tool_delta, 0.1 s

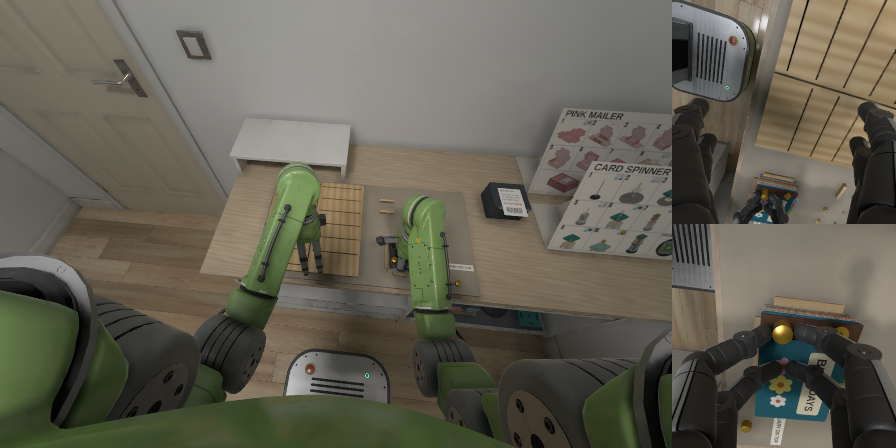R 197 750 328, 0 100 1, -5 -1 100, 19, tips 18 -18 146, 18 17 147, -18 8 144, -18 -10 144. L -72 649 324, 0 100 0, -16 0 99, 126, tips 18 74 147, 18 -75 147, -18 -74 147, -18 74 147. Base. Camera 816, 0 86 52, 100 0 0

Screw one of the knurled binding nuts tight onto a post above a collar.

R502509500500500440501t500499500i500502499m500507501r500494501 L500500500500500500500t500500500i500500500m500500500r500500500 B500500500
